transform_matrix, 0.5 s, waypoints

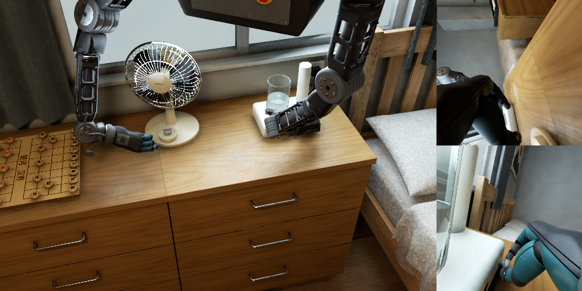R 314 -108 37, 56 -4 -83, 57 -71 42, 7, tips 15 31 124, 15 62 125, 6 44 69, -10 41 61. L -60 348 99, 84 -14 -52, 16 99 -1, 29, tips 14 -16 124, 15 -78 125, 6 -43 75, -10 -40 66. Base. Camera -973 -404 1078, 67 35 -66, 45 -90 -3
right matrix: 0.603 0.568 0.561 0.314 0.706 -0.707 -0.043 -0.108 0.372 0.422 -0.827 0.037; gripper: 0.007; thumb: 0.015 0.031 0.124; index: 0.015 0.062 0.125; middle: 0.006 0.044 0.069; ring: -0.010 0.041 0.061
left matrix: -0.518 0.155 0.841 -0.060 0.075 0.988 -0.136 0.348 -0.852 -0.008 -0.524 0.099; gripper: 0.029; thumb: 0.014 -0.016 0.124; index: 0.015 -0.078 0.125; middle: 0.006 -0.043 0.075; ring: -0.010 -0.040 0.066
base: 0.000 0.000 0.000

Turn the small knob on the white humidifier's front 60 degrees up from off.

right matrix: 0.665 0.611 0.431 0.314 0.627 -0.769 0.123 -0.109 0.406 0.188 -0.894 0.037; gripper: 0.000; thumb: 0.016 0.043 0.121; index: 0.017 0.051 0.122; middle: 0.006 0.044 0.064; ring: -0.010 0.041 0.057
left thumb: 0.015 -0.016 0.124; index: 0.015 -0.077 0.125; middle: 0.006 -0.043 0.074; ring: -0.010 -0.041 0.065
